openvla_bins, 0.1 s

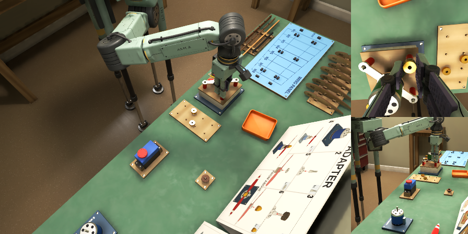R 167 -98 849, 8 53 85, -74 60 -30, 20. Camera 1648, -8 -53 -85

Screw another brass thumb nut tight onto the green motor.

128 128 128 131 151 166 31
